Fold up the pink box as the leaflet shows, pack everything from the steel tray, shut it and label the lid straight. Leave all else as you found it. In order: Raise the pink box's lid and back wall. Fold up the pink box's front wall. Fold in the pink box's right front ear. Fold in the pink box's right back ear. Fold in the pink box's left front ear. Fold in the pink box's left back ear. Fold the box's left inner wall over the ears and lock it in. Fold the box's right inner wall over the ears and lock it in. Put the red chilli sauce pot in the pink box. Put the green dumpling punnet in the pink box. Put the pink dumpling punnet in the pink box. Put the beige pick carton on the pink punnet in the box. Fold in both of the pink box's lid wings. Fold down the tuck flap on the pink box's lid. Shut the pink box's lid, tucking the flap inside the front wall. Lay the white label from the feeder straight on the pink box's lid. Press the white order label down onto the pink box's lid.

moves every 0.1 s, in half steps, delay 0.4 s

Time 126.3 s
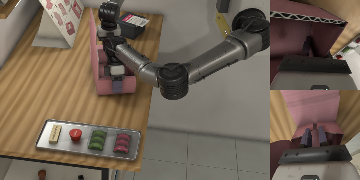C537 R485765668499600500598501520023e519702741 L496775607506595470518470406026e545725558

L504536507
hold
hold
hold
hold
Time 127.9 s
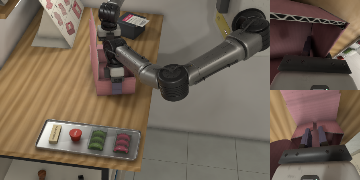C537 R485765668499600500598501520023e519702741 L496777607505596471518471406024e546726558

hold
hold
hold
L506530495
L504530496499500499500
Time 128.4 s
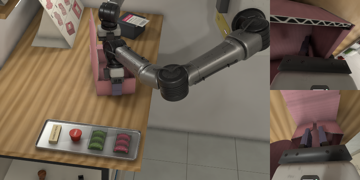C537 R485765668499600500598501520024e519702741 L496778607505595471518470406034e546727558

hold
hold
R505512490 L504518496
R505510482 L504506496
R505506476 L504494496
R505500479 L504484499503500500500
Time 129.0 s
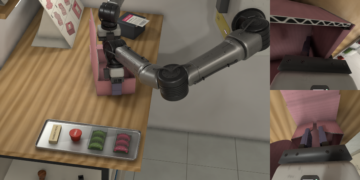C537 R485765668499600500598501520024e519702741 L496778607505595470518469407027e546727559

R503476497500502500500 L501486501513500502500
R496452522500512500500 L500494506521500505500
R488450557499540501500 L500502508527500505500
R484470580499570501500e517474569 L497504511528500504503
R485488593499588499500e519482572 L498504510528500504500
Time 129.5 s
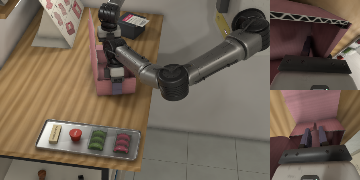C537 R485765665499600500598500520025e518702738 L496777607506595470518470406025e546726558

R485492587499588499500e520486563 L500504508527500505500
R489498556500558500500e514498542 L501502504517500504500e513504485
L500502500
hold
L499502499
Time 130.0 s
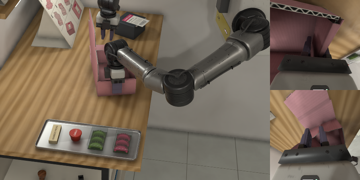C537 R483755680499600500597501476026e521696751 L496776609502600492518492402024e551728552

hold
hold
hold
hold
R502500496 L503502497 B501500498
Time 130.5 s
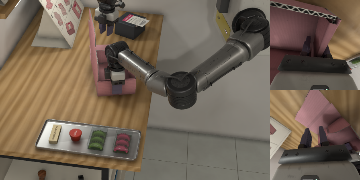C537 R481755686499600500588501452026e523696756 L496776609500600500518500402027e552729550

R503502492 L509502492500498500500 B502500496
R504500483500498500500 L512500484 B503499493
R505500476500496500500 L515500478500496500500 B504499489
R507500472500494500500 L521500475500494500500 B505499486
R507502466500492500500 L525500471500494500500 B505499484
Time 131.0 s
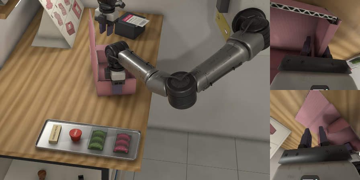C537 R481755687499600500588501452026e523696756 L496777609500600500518500402027e552729550

R509502462500492500500 L528500466500492500500 B506499482
R510500458499492499500 L533502462500492500500 B507499480
R511500455499492499500 L534502460500492500500 B508498478
R511500455500492500500e489494464 L534500460500490500500 B509498477
R512500457501490501500 L536500462501490499500 B509499476
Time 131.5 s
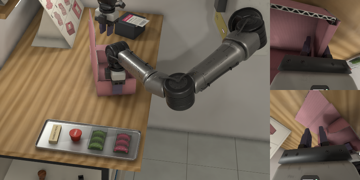C537 R481755686499600500588501452026e523696756 L496776609500600500518500402027e550729548

R512500454500490500500 L537500458501492499500 B509500477
R513500452500492500500 L536500456500492500500 B508499477
R512500454500492500500 L534500460500492500500 B508499478
R512500462500492500500 L533502467500492500500 B508500478
R509502465500492500500 L530502467500492500500 B508500480
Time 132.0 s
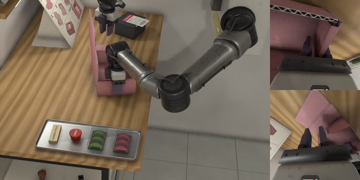C537 R481755687499600500588501452026e523696756 L496777610500600500518500402027e545728544

R509500465500492500500 L527500467500492500500 B507499483
R507500472500494500500 L524500476500494500500 B505500485
R507500478500496500500 L521500481500496500500 B504500488
R507502480500496500500 L515500484499496499500 B503500490
R503500489 L509500489 B503500494
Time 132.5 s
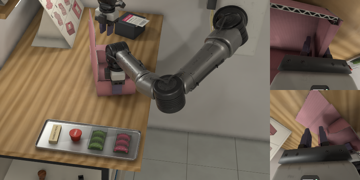C537 R481755687499600500588501452026e523696756 L496777609500600500518500402027e541726541

R500500494 L504502496
hold
hold
L501500499
hold
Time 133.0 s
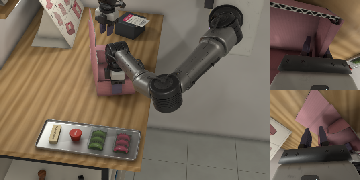C537 R481755687499600500588501452026e524697757 L495776610500600500518500402027e538725540

hold
R485514513482520486475 L502506496500500500473
R473530527466542472500 L503510492501498501500
R464538538456552464500
R463536537455552465500
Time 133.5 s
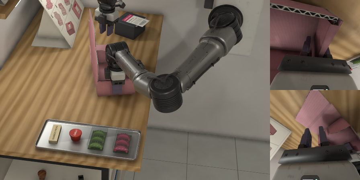C537 R481755687499600500588501452026e523697756 L496777610500600500518499402027e538725540

R462534535455552465500 L500502500
R462534532456552464500 L499502499
R460532534456552464500e515558513 L495502491507496502500
R462530532459548467500e517554509 L488502481514490503500
R476518522474530480500 L484502474517488504500
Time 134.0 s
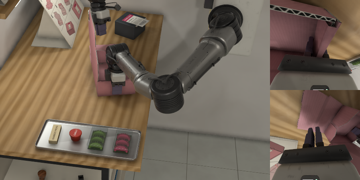C537 R476761692514596474568472433008e526710763 L496778609500600500518500402015e539725539

R493508507 L486502475517488504500
R499500499 L491502484
hold
hold
hold
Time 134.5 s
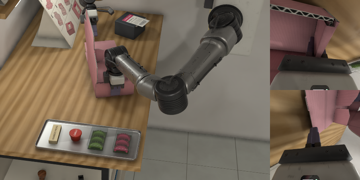C537 R466769701520572433521430431000e530725767 L494778606498600506523507403009e543723536

R506516483500502500500
R513530469
R516540461
R514536462
R513528464
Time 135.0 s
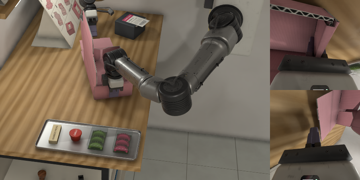C537 R465769701519571432519429432000e530725767 L493778604497599512526512404009e545723535

R511516465500502500500
R507506478 L501504501494500497500
L500506503487500495500
L500508503483500494500
R501496499 L500508503485500495500
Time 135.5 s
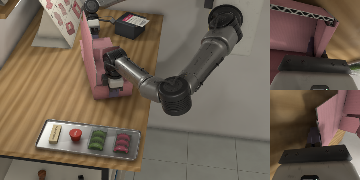C537 R469777692519571432519429432000e530730764 L493778604496599512526512404009e545723535

R505480485 L501508501489500497500
R509462468 L501508501496500498500
R510452461507500502500e487462495
R512452462514500503500
R510452466522500507500
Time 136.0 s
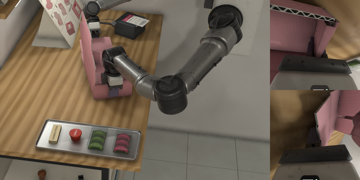C537 R470778689518571432518429432000e530731763 L493778604499600502527502404009e541724537

R511456465529500508500
R512460459535500509500
R512466462535500509500
R507478475522500507500
R503492492
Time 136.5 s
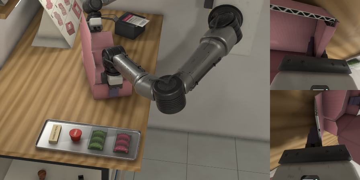C537 R472767681516577438520436426000e527721761 L493778604500600501527501404009e541724538

R501500501503500500500
R501500501
R500500500503500500540
R500498500517498504540
R500494494532498509540e488452460
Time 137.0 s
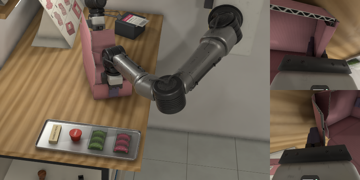C537 R474760673511590457523456413000e523709754 L493778604500600501527501404009e541724538

R502490482531498510540
R507490475522500507540
R508494471517500504540
R510494469514500503500
R510498466511500503500
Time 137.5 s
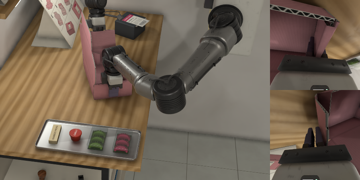C537 R474759673509594468525467409013e521705750 L493778604500600500527500404009e541724538

R511502465511500503500
R513512458
R513526458
R513540467500500500500
R510546475503500500500e499518469
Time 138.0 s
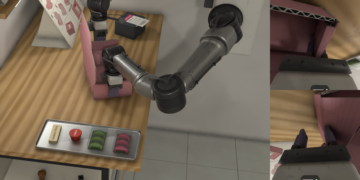C537 R475758666504599484526484405057e519699739 L492778604499600501527501404009e541723538

R506550486507500502500
R503552494507500502500
R501552501504500502500
R503550503504498502500
R503542503
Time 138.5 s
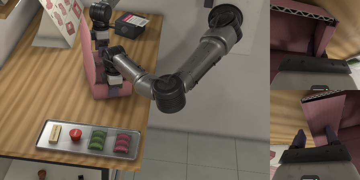C537 R478764657503599488526488404062e519701730 L492778604500600500527500404009e541724538

R503532497504500502500
R501520499
hold
hold
R498504507511500503461
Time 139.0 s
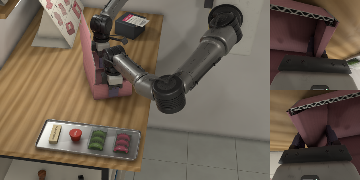C537 R478776656502600492527492404062e519708727 L492778604500600500527500404009e541724538

R498500513521500505500
R496498517525500507500
R495494518527500508500
R496492520527500508500e500474470
R496490517525500507500
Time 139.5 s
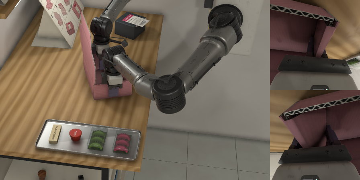C537 R478778656501600496527496404062e519708725 L492778604500600500527500404009e541724538

R493492522528500507500
R493494525528500507500
R498496515520500507500
R498498507
R500508506
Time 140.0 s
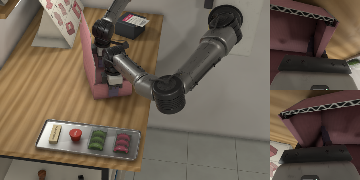C537 R477776659495598517526518405033e519703717 L492778604499600501527501404009e540724538

R498514504503500500500
R500518503
R500520503
R501526504
R501528504
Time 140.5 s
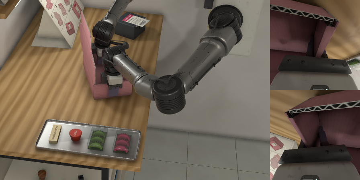C537 R477776662492595529525530408025e519702714 L492778604499600501527501404009e541724538

R501526504503500500497
hold
hold
hold
hold
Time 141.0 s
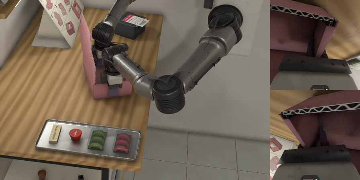C537 R476778662492595529525530408026e520704713 L492778604500600500527500404009e540724538

R503500500500500500500 L503500500
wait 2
R500502500
hold
R500500500500500500500 L500500500500500500500
hold
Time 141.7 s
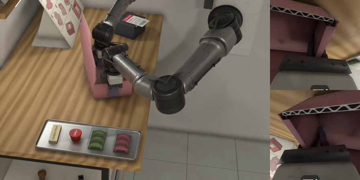C537 R476778662492595529525530408025e519704714 L492778604500600500527501404009e540724538

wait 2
R500500500500500500507 L500500500500500500540
L500500500500500500540
L500500500500500500540
L500500500500500500540
L500500500500500500540
L500500500500500500540
L500500500500500500535
hold
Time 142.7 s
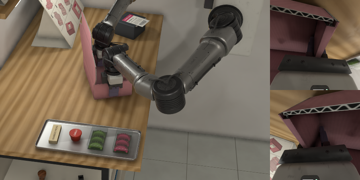C537 R477778662492596528525529408032e519704714 L493778604500600500527500404009e540724538

hold
hold
hold
hold
R500500500 L500496500
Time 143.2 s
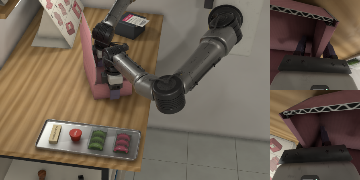C537 R476778662492596528525529408032e519704714 L493778604500600500527500404054e540724538

R500478503503500500500 L501466499
R500448503 L502430496500502500500
R499422501501498501500 L502406493
R497410503500496500500 L503402486500504500500
R494410508494482500500e502440528 L516426450499514499500
R490416512486464499500e502444550 L532456408499526499500
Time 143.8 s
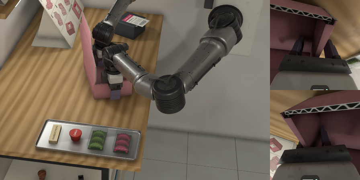C537 R477776662492595529525530408032e519703714 L493775604500600500527500404062e540723538

R484438518478448496500e501464569 L531486377501532499500
R482464519473436495500e499490576 L516506369501532499500
R478478523472432496500 L480518380500524500500
R478478523472430499500 L447524397499518501500
R479478525473430497500 L422528412499512501500
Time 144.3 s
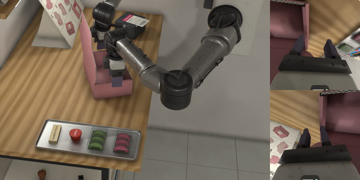C537 R475754664488596524538527411032e520689721 L496755594500600500517500401062e548714531

R481476523472430496500 L413528420499510499500
R481478523472430496500e506532551 L409530421499508499500
R482478525470430497500e505532541 L407530422499508501500
R482476525470430497500 L407530422499506501500
R481478523473430497500 L411528427499506501500
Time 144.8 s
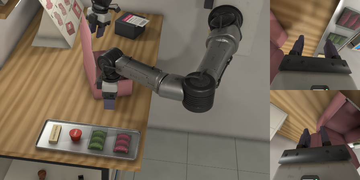C537 R470747669487599491583506445032e520690741 L489759564500600501496501400062e560710524

R467486514477442499500 L440520452
R452494503482456498500 L474508483499502501500
R444504492490474498500
R444510483 L500500500
R461508487
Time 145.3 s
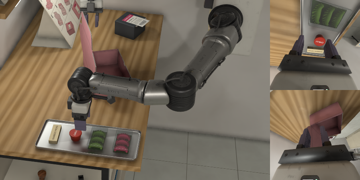C537 R465740676505593463600496505032e521700750 L466766544501600501489501401062e546716532

hold
hold
hold
hold
hold
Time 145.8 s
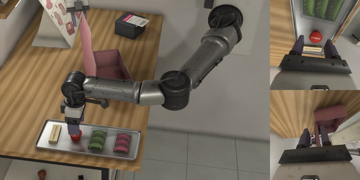C537 R453741674515589457596497527032e519703731 L463767541500600500488500401062e544717534

hold
R499500499 L497500500
L497498500
hold
hold
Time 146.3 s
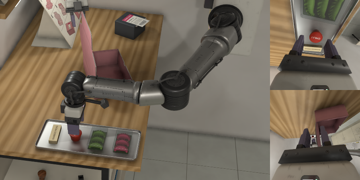C537 R452741674515589457596497526032e519703731 L462767542500600500488500401062e544717534

hold
L500526500500500500504
L499550499
L500556500
L499544501
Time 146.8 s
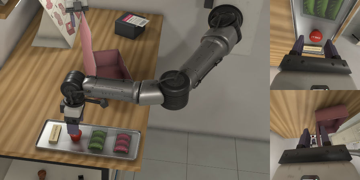C537 R452741674514589457596497526032e519703730 L462767542500600500488500401062e543717534

L500526500
Le499496499
hold
L499498499
hold
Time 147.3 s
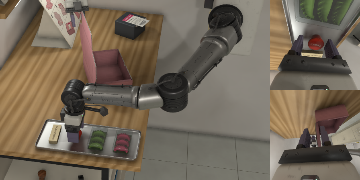C537 R452741674514589457596497526032e519703730 L462777542500600500488500401066e543720536

hold
hold
hold
hold
hold
L501500501
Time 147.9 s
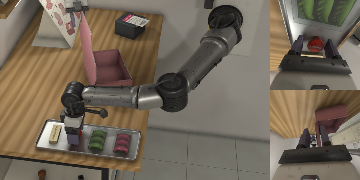C537 R452741674514589457596497526032e519703730 L462778541500600500488500401066e542720536

hold
hold
hold
L500500500499500501474
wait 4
L499494501
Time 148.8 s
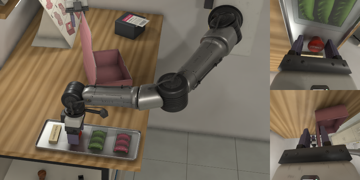C537 R452741674514589457596497526032e519703730 L462778541500600500488500401066e543720535

L500464500
L501428501
L504408502500500500495
L514410512
L542430537501496499500
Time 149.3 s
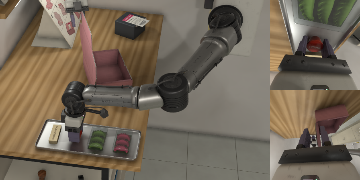C537 R452741674514589457596497526032e519703730 L462778542500600500488500401044e543720535

L572452564501492499500
L595478581501490499500
L602494588501488499500
L605500594501488499500
L602502597501488499500
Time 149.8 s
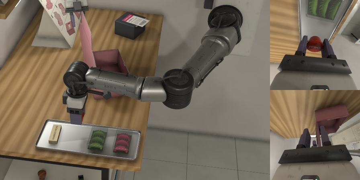C537 R452741674514589457596497526032e519703730 L466757545499600500489500401044e547713532

L586502606501486499500
L563502616501486499500e478504509
L530502627501486499500e439518528
L500500630501484499500e412528546
L483500632501484499500e395536563
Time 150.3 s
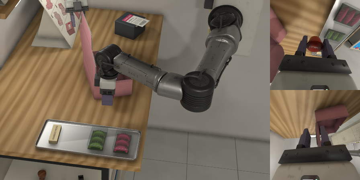C537 R452741674515589457596497526032e519703730 L492754568499600499500499400044e561709524

L479500631501486499500e396532570
L477500629501486501500
L477502626501486501500
L476510619500486500500
L478522607500488500500
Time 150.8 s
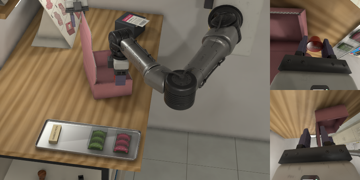C537 R452741674514589457596497526032e519703730 L498754599500600499513499401044e545715533

L488546567501492501500
L497568527
L500572500
L500560497
L499550499
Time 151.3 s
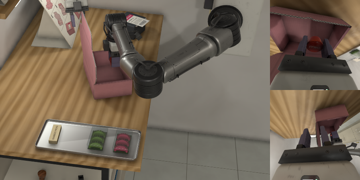C537 R452741674514589457596497526032e519703730 L492757631500600499526499403044e522722556

L500544500500500500500
L501536499e503508503
L501526499
L499512499
hold
